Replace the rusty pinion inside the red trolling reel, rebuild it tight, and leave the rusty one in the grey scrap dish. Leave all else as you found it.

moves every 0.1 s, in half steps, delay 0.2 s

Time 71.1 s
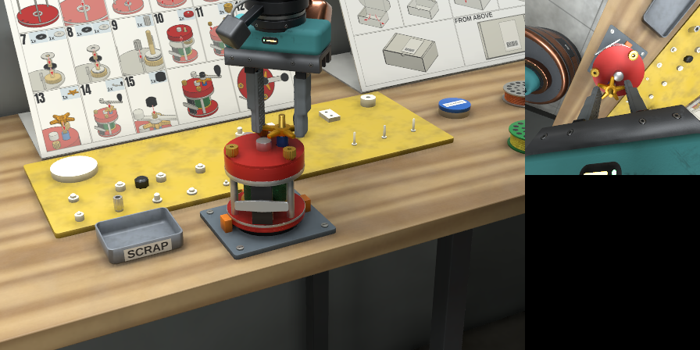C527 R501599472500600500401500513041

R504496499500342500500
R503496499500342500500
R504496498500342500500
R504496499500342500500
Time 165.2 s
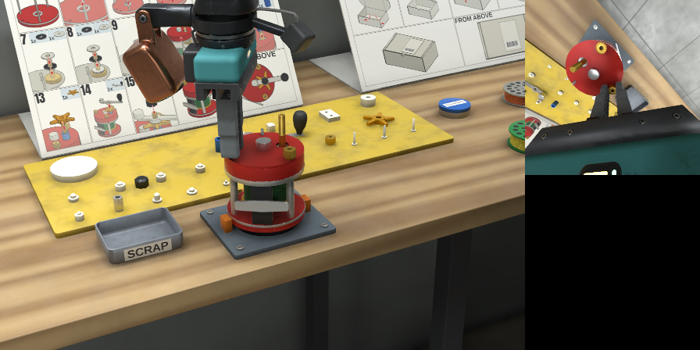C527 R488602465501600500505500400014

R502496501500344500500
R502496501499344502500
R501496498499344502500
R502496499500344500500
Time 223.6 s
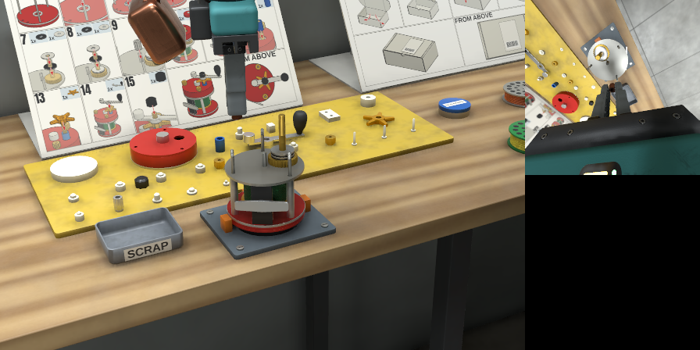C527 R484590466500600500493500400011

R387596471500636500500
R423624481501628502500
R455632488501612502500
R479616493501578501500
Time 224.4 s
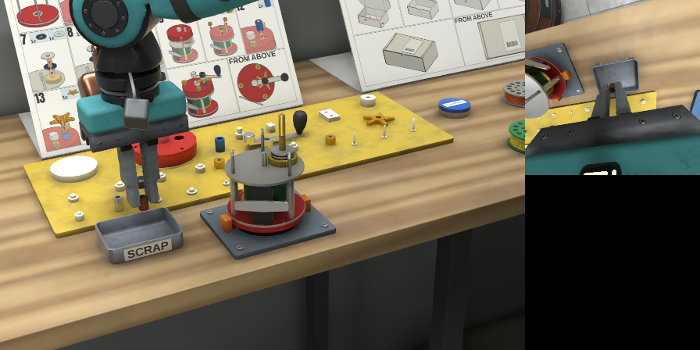C527 R461618461500600500410500457011

hold
R502498501
hold
R502500501
R502512501
R503528499
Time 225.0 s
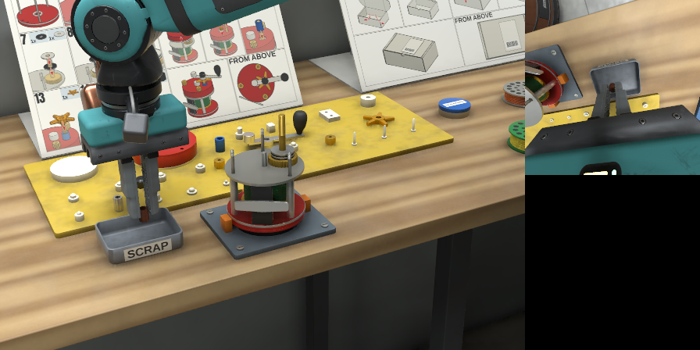C527 R461619461500600500410500457011

R503536499500502500500
R503534499
hold
R504510500500500500511
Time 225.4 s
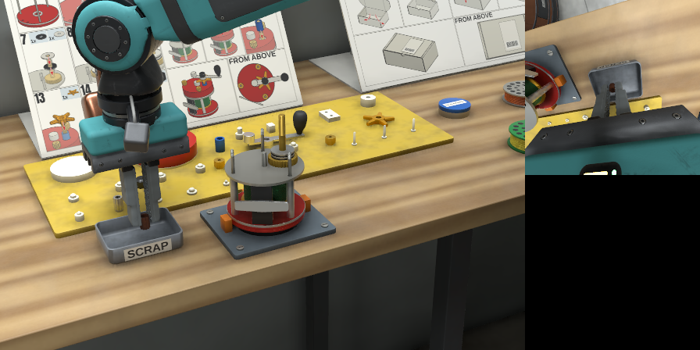C527 R461624461500600500409500458011

hold
hold
R502496501
hold
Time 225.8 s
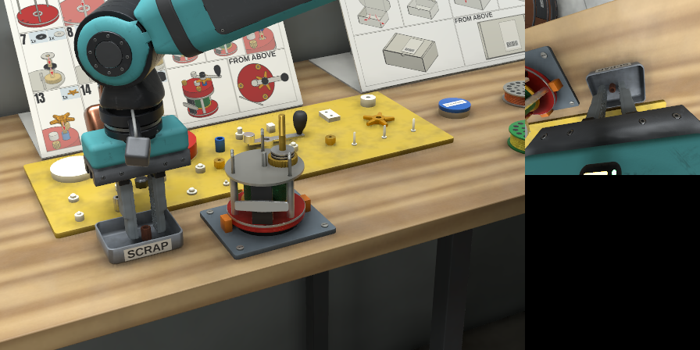C527 R461626461500600500409501458022

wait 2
R503474499
R502448501
R502410501
R500380504
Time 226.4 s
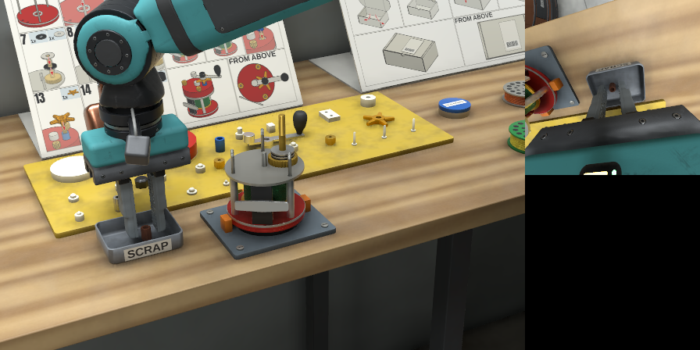C527 R461622461500600500409501458022

R494358513
R486352525
R468376551
R452418575
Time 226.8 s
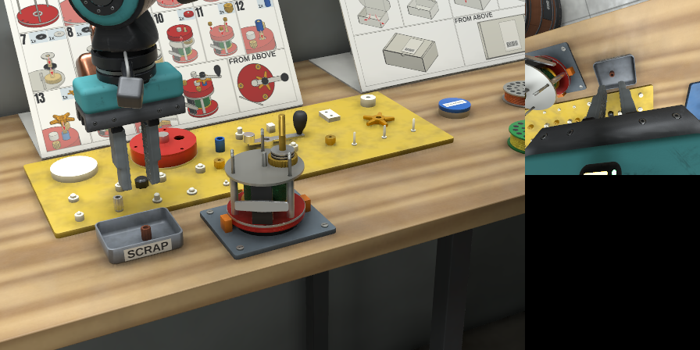C527 R460601463500600500409500458022

R449496582
R456566572
R473610549
R484624530
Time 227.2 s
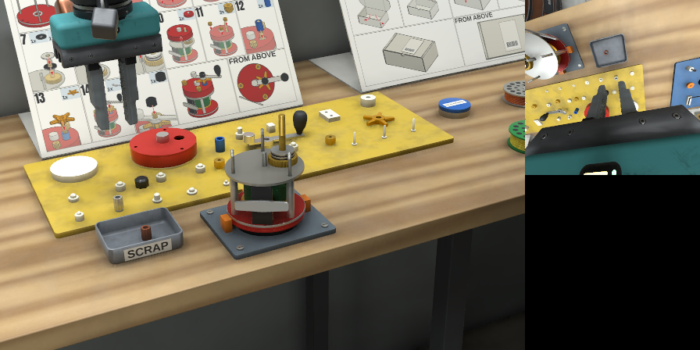C527 R452600474501600500409501458022

R494606513
R499584506
R503550503
hold
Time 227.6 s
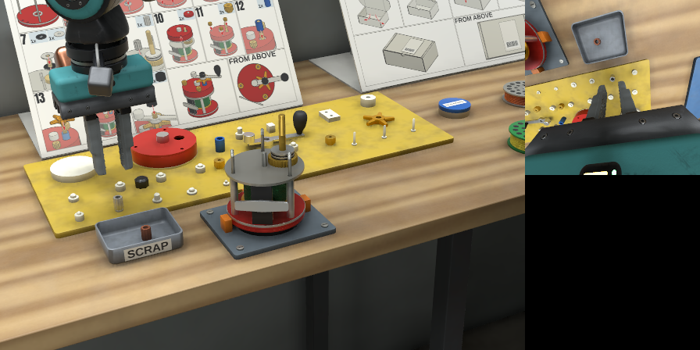C527 R450616477501600500409501458022

R502508501
hold
hold
hold
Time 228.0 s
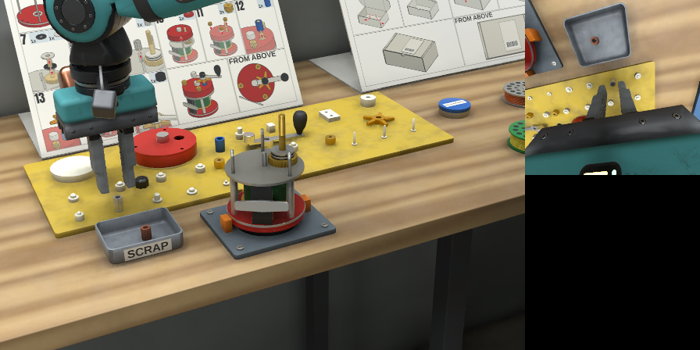C527 R450619477500600500409501458022

R503508499499500502500
R503520499
R503526499
R503522499
R503514499
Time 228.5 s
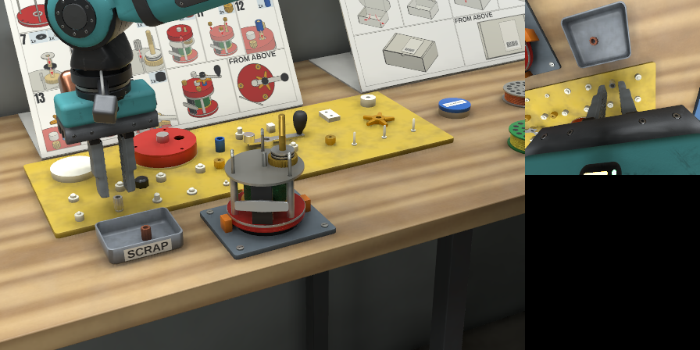C527 R450622477500600500409500458022

hold
hold
hold
R503496499500500500486
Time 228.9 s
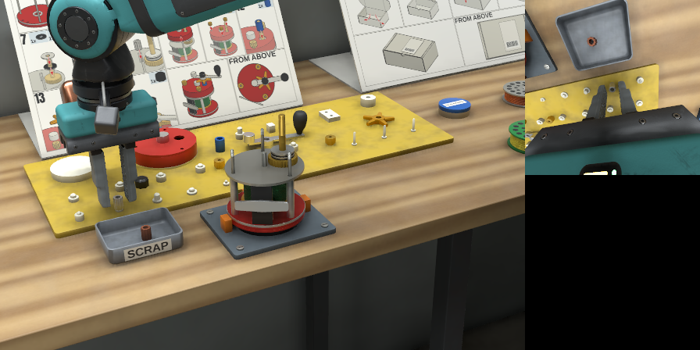C527 R450624477500600500409500458022

hold
hold
hold
hold
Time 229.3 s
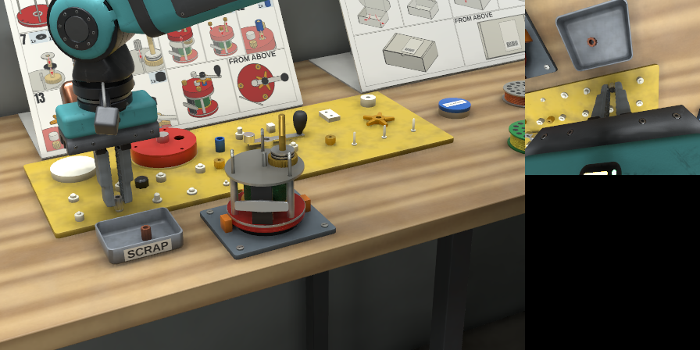C527 R451624477500600500409500458011

hold
R502478501
R504456502
R504428500500498500500
R509406500500490500500
R521382497500462500500
R538366494500430500500
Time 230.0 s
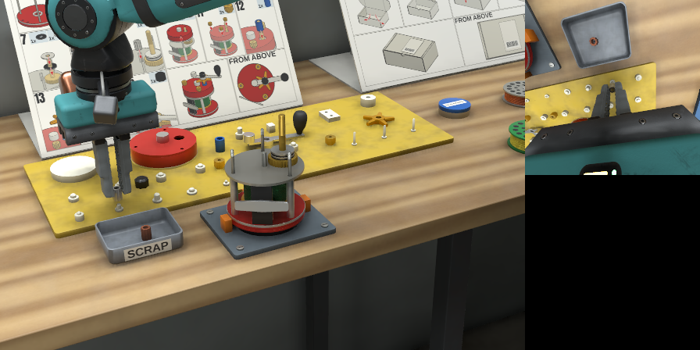C527 R451617477500600500409500457011

R567364488500404500500
R596378485500390500500
R626408480500386500500
R648440477500384500500
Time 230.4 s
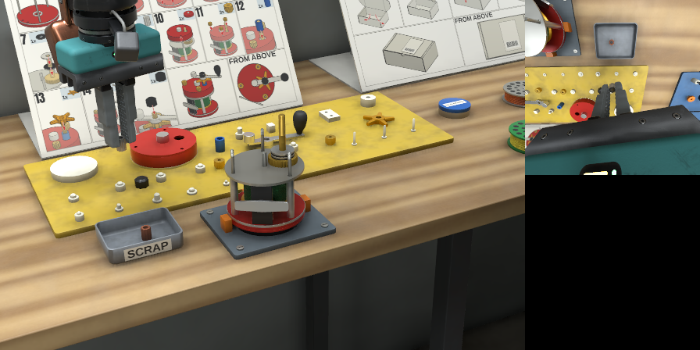C527 R457598476500600500430500429011

R662468473500382500500
R662490473500382500500
R645520477498388500500
R617548481498400498500
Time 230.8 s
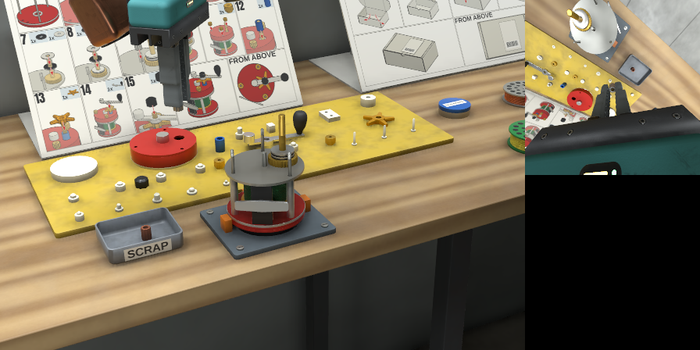C527 R478589472500600500484500401011

R575564487498424498500
R540564492500450498500
R518544497500474500500
hold
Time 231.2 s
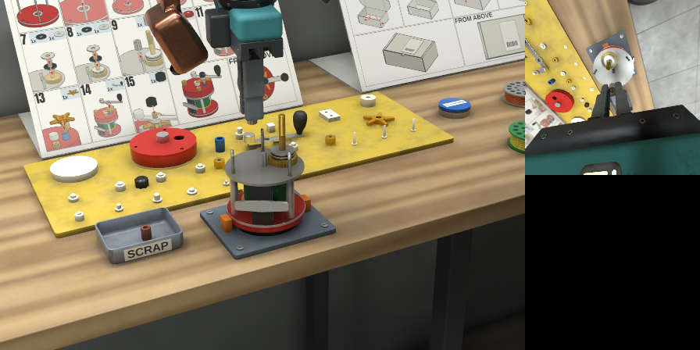C527 R496597469500600500537500407011

R504506500500496500500
hold
hold
hold
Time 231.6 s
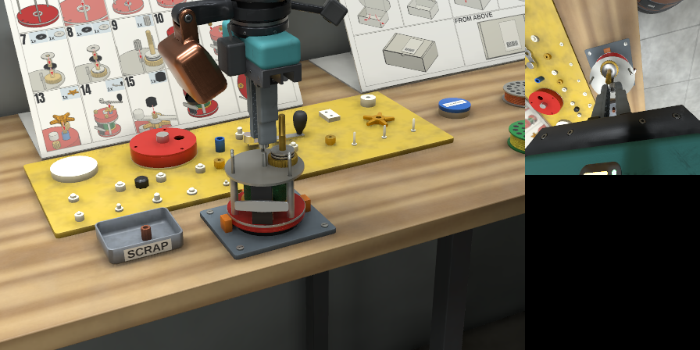C527 R497600469500600500542500409011

R503500499
R502504501
R502508501
R502508501
R503508499
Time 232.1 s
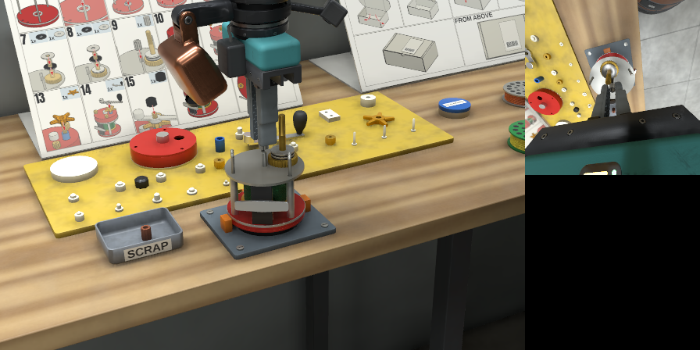C527 R497601469500600500542500409011

R504510500
R504512500
R504514500
R503514499
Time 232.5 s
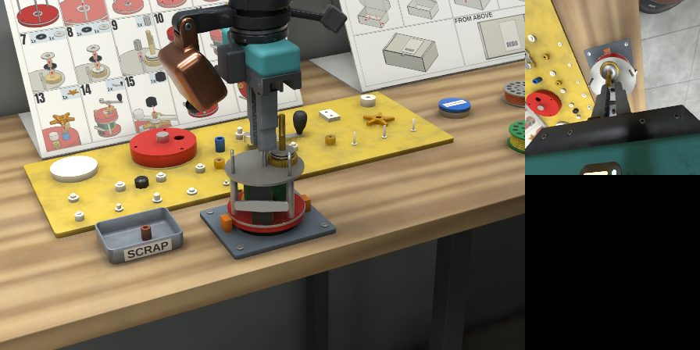C527 R497603469500600500542500409011

R503514499
R502512501
R502498501
hold
